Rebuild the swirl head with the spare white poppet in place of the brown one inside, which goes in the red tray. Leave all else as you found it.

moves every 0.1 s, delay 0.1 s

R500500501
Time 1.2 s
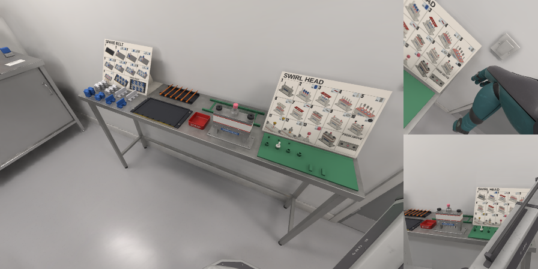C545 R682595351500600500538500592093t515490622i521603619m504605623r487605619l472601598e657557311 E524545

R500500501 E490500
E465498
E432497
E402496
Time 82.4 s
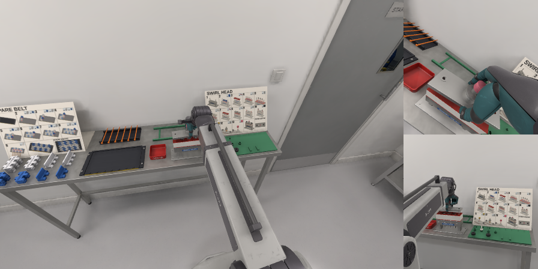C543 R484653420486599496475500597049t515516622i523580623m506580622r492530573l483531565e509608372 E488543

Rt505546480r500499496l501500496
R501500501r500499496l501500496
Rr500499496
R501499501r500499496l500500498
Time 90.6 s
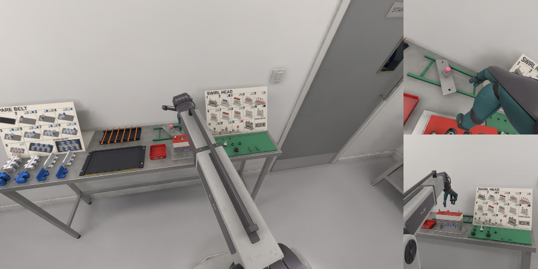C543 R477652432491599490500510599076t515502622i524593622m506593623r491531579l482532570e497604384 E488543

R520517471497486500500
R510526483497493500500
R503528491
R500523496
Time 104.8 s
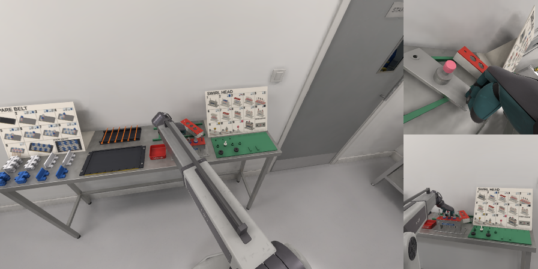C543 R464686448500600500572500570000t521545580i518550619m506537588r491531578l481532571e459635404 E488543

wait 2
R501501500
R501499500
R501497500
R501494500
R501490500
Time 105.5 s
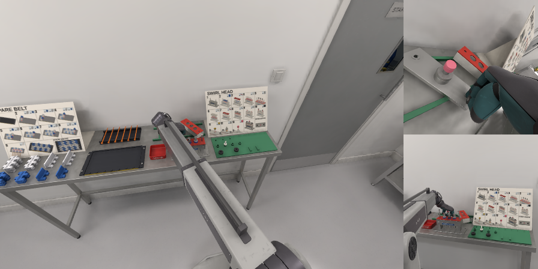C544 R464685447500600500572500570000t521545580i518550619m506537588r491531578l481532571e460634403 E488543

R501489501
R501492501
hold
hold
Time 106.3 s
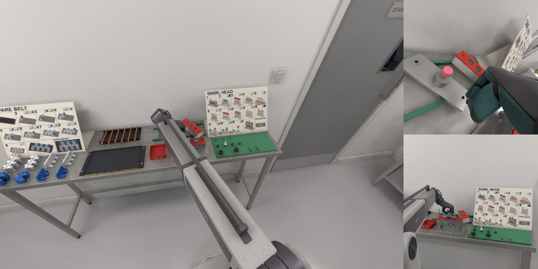C544 R463678448500600500568500574000t521545580i518550619m506537588r491531578l481532571e460628403 E488543

R492466513501481500500
R483473521503475499500
R474484529505470497500
R468494534506467496500
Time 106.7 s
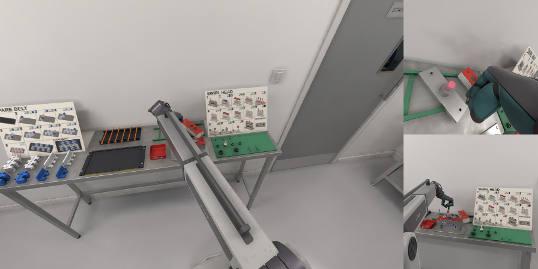C543 R456667456502600504539496592000t521545580i518550619m506537588r491531578l481532571e460620406 E488543

R467499535507466496500
R467501535507466497500
R468503534507468497500
R476510526506475498500
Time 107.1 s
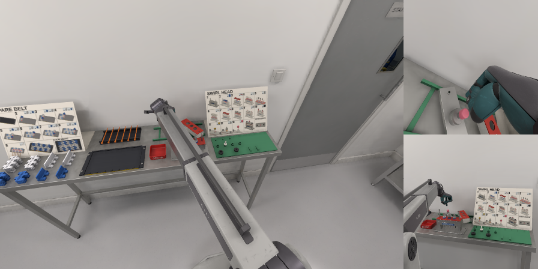C544 R442667471505599514492486599000t521545580i518550619m506537588r491531578l481532571e458622414 E488543

R485519517504484500500
R495525508502492501500
R501528502501497501500
R503528499
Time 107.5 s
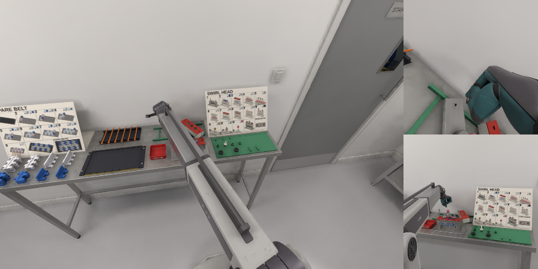C544 R438676475503598518477483596000t521545580i518550619m506537588r491531578l481532571e459631418 E488543

R503523499
R502514500
hold
hold
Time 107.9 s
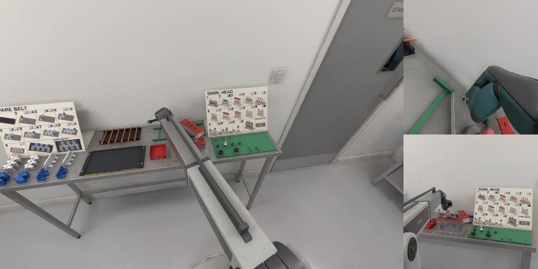C544 R439683475502598518477483596000t521545580i518550619m506537588r491531578l481532571e460637418 E488543

hold
R501504500
R502507499
R502508499
R501505500
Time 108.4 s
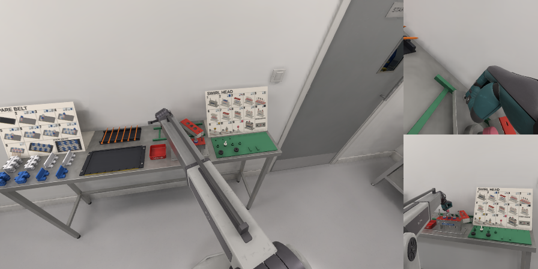C544 R439685474502598518477483596000t521545580i518550619m506537588r491531578l481532571e460639417 E488543

R501504501
R501503501
R501502500
hold
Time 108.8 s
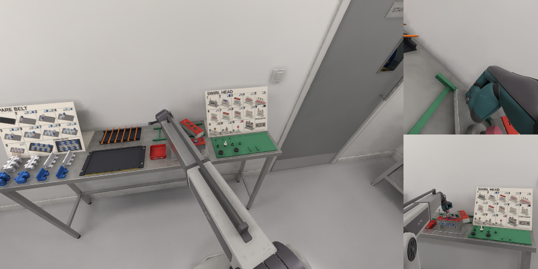C543 R439686475502598518477483596000t521545580i518550619m506537588r491531578l481532571e460640418 E488543

hold
R500502501
R499502501
hold
hold
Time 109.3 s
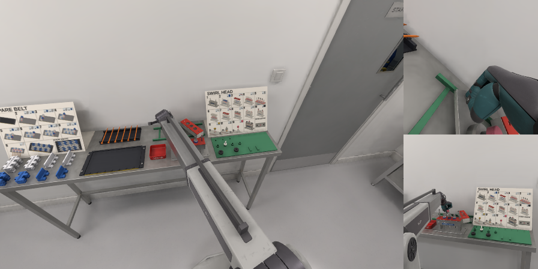C543 R438686475502598518477483596000t521545580i518550619m506537588r491531578l481532571e459640418 E488543

hold
hold
Ri500499500
hold
R500500501
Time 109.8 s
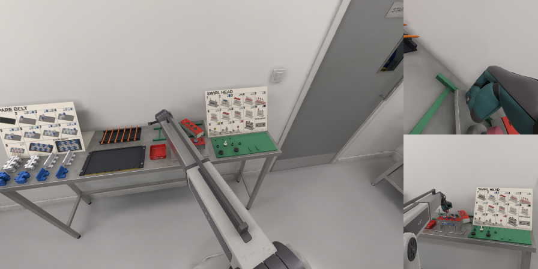C543 R438686475502598518477483596000t521545580i518550619m506537588r491531578l481532571e459640418 E488543

R500497500
R501491500
R501487500
R501490501
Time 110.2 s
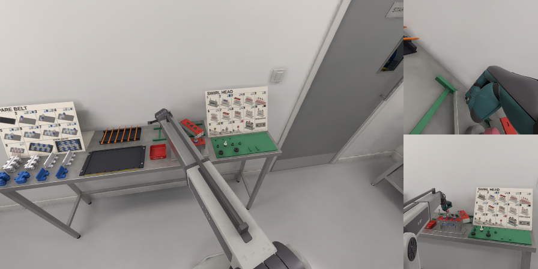C544 R438683475502598518478483596000t521545580i518549619m506537588r491531578l481532571e459637417 E488543

hold
hold
hold
R502504500
R503508500
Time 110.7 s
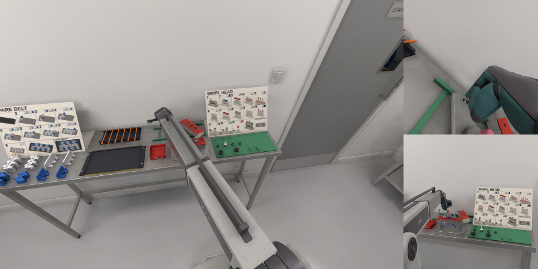C544 R438683475502598518477483596000t521545580i518549619m506537588r491531578l481532571e459637418 E488543

R503509500
R502507500
R502505500
R501503500
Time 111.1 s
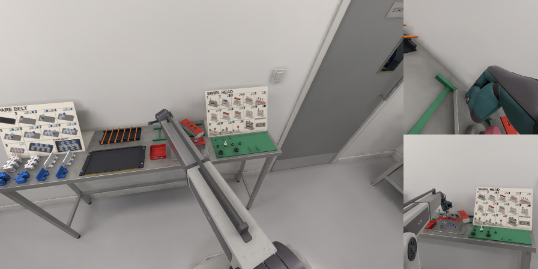C544 R439686475503598518477483596000t521545580i518549619m506537588r491531578l481532571e460639417 E488543

Ri500501500
R499502501
hold
R498502501
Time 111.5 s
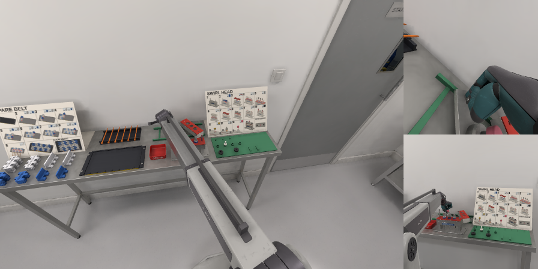C543 R438686475502598518477483596000t521545580i518549619m506537588r491531578l481532571e459640418 E488543

hold
R498502501
hold
hold
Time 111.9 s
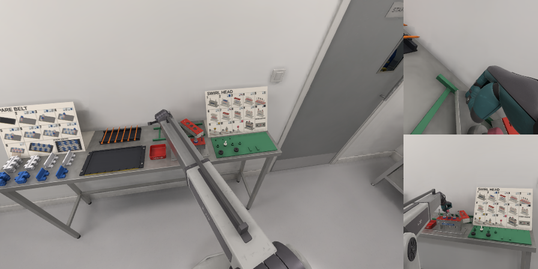C543 R438686475503598518477483596000t521545580i518549619m506537588r491531578l481532571e459640418 E488543

hold
hold
hold
R501499500
R501496500
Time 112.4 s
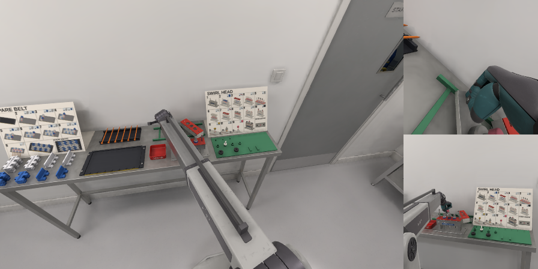C543 R438686475503598518477483596000t521545580i518550619m506537588r491531578l481532571e459640418 E488543

R501491500
R502487500
R502491500
R502496501
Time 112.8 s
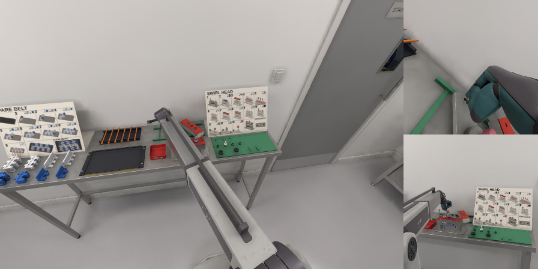C544 R438682475502598518478483596000t521545580i518550619m506537588r491531578l481532571e459636417 E488543

hold
hold
R501491500
R501481500
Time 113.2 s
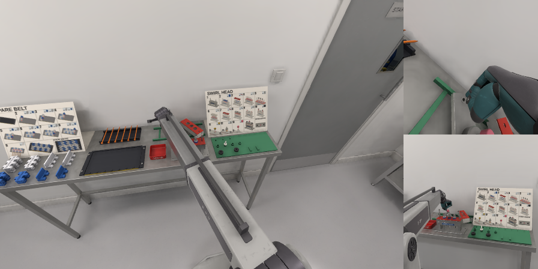C544 R438680475502598518477483596000t521545580i518550619m506537588r491531578l481532571e459635418 E488543

R502469499
R505463497498499500500
R512464491495498501500
R518470485492497502500
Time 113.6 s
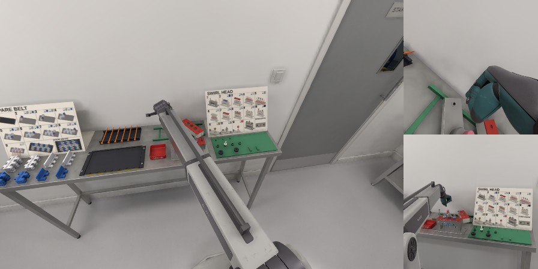C544 R440667473502599515476486596000t521545580i518550619m506537588r491531578l481532571e462622417 E488543

R518478484491498503500
R515486487492498503500
R510493493
hold
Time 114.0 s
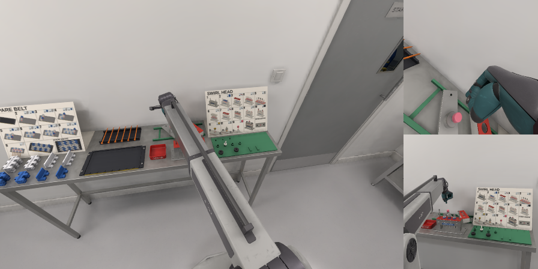C544 R446661467498600506474494596000t521545580i518550619m506537588r491531578l481532571e469614416 E488543

R501499500499500500500
hold
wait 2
Rt499500507i499508502m500501502r500500501
Rt497490526i499525504m499510517r499503514l499501505
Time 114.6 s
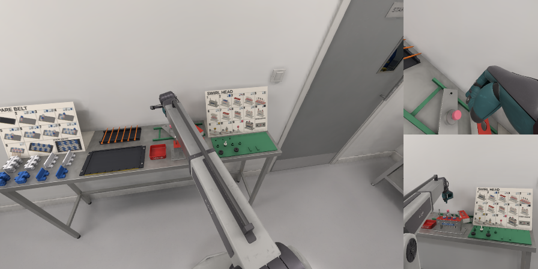C544 R446660467498600505474495596000t521545580i518550619m506537588r491531578l481532571e469614416 E488543

Rt495466540i501542502m498536532r497519534l497510522
Rt495449533i503540498m497556530r496552541l492538534
Rt497456515i504529495m499549516r497565526l494561523
Rt498475502m501531503r499551507l495553506
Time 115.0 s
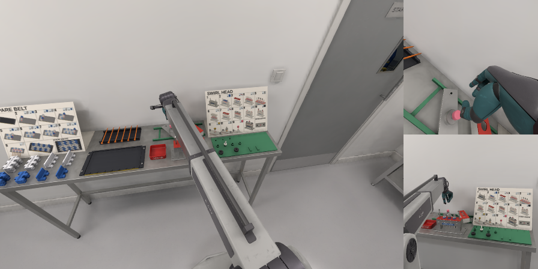C544 R446661467498600505474495596067t516506623i519595621m503581623r487566620l477556602e469614416 E488543

Rt499491499i502505498m501516499r501524497
Rr500510497l499513495
R501499499t500501500i500499501m500498500r500503499l500499501
R506497494500499500500t500505500i500496502m500492500r500497499l500493503
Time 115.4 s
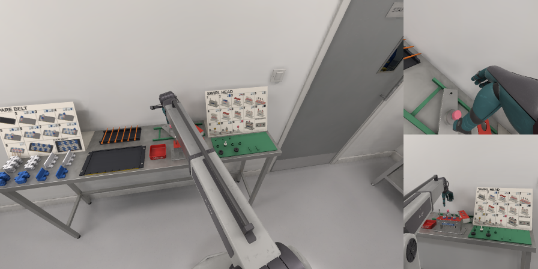C544 R446660467498600505474495596093t515491622i521603619m504604623r487604620l472599600e469614416 E488543

R512493487499497500500t500509500i500493502m500489500r500492500l500491504
R519488479499495499500t500510500i500491503m500489500r500490500l500491503
R524484473498494499500t500511500i500491502m500489500r500490500l501492503
R527483469498494500500t500511500i500493502m500489500r500490500l501492502
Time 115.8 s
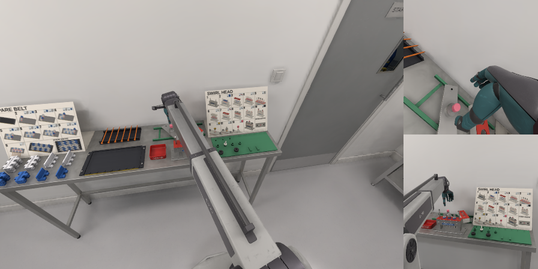C544 R451657460499600504469496595077t515501622i521595622m504591623r487595620l472587605e476610409 E488543

R528483469498494500500t500510500i500492501m500489500r500489500l500493502
R528484468498494499500t500508500i500491501m500489500r500489500l500492502
R528486468498493499500t500507500i500490500m500489500r500489500l500492501
R528489466498492499500t500506500i500490500m500495500r500489500l500496501
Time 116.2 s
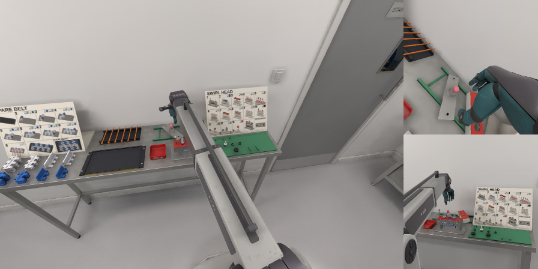C544 R462650447499600502461498592053t515513622i521584623m504577623r488581620l472577607e488604397 E488543

R527493465498492500500t500507500i500491500m500495500r500495500l500496500
R527498465498491500500t500507500i500490500r500495500l500497500
R527502464499491500500t500508500i500495500m500497500r500496500
R527503464499490500500t500500499i500496499m500498499
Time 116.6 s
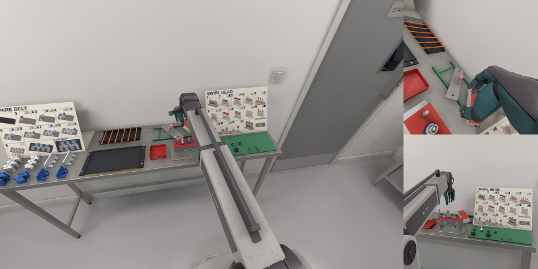C543 R473648432499600501449499586035t515521622i521571623m504570623r488572620l472572608e501603385 E488543

R525504466499491500500t501511497i500491499m500496499
R521503472499492499500t500503500i500499500m499500500
R515503480499494499500t501510498i500498500m500498500
R508502490t499498501i500504500m500502500
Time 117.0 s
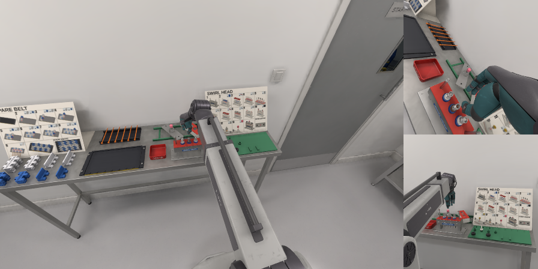C543 R483650419500600501439499579024t516528621i521566623m504568622r488570620l472571608e510604375 E488543

R504501497i500502500m500501500
hold
hold
R500507503
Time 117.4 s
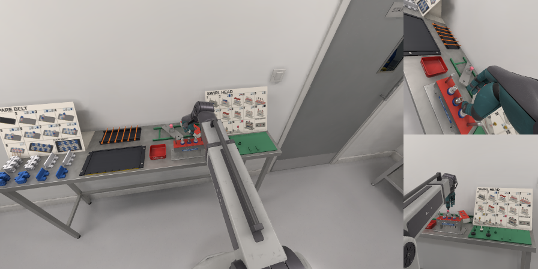C543 R484650417500600500438500579027t515527622i521569623m504569622r488570620l472571608e511604374 E488543

R500515504
R500520505
R500521505
R501518504
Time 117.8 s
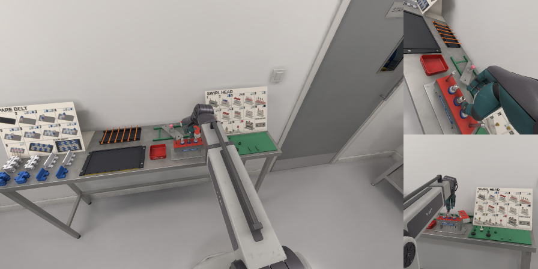C543 R484656419500600500438500579028t515526622i521569623m504569622r488570620l472571608e511610375 E488543

R501515502
R501512501
R500511500
R500507501
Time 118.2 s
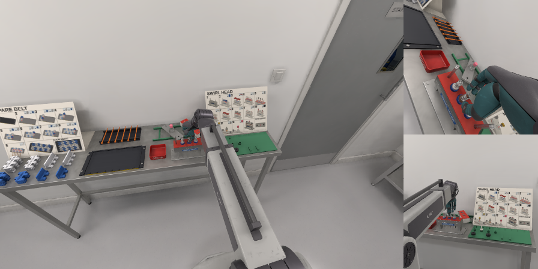C543 R484662419500600500438500579028t515526622i521569623m504569622r488570620l472571608e511615376 E488543

hold
hold
R501500500
hold
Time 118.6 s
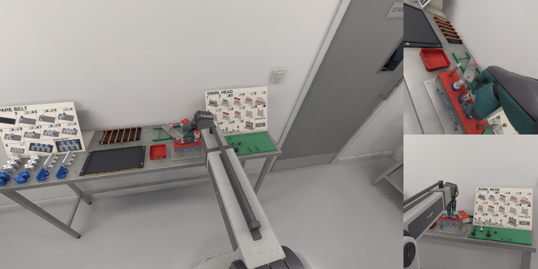C543 R484663419500600500438500579028t515526622i521569623m504569622r488570620l472571608e511615376 E488543

hold
Rt500503500i500499500m500498500r500497500l500497500
Rt500502499i500501500m500501500r500495500l500495500
R500499500t501507499i500498500m500499500
Rt500502500i500499500m500498500
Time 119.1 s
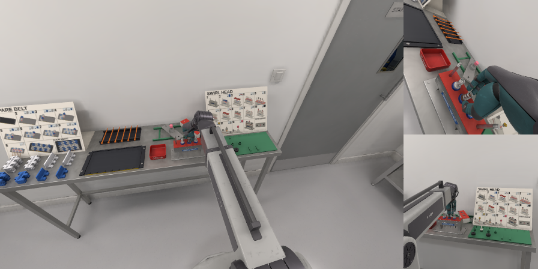C543 R484663419500600500438500579024t515529621i521569623m504569622r488565620l472567608e511615375 E488543

Rt500502500i500497500m500496500r500495500l500496500
Rt499502501i500497500m500496500r500494500l500496500
Ri500497500m500496500r500494500l500496500
R501500501t500503500i500497500m500496500r500494500l500496500
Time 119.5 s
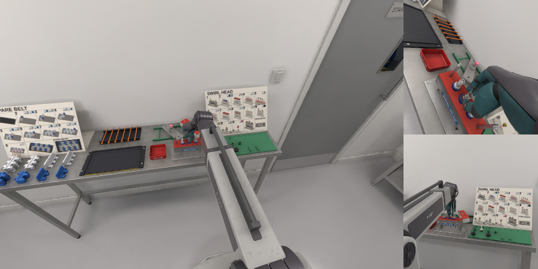C543 R484663419500600500438500579017t515532622i521565623m504564622r488559620l472563608e511615375 E488543

Rt500505500i500497500m500496500r500494500
Ri500497500m500496501r500494500l501497500
Rt500504500i500496499m500496500l501496500
Rt500504500i500496499m500495500
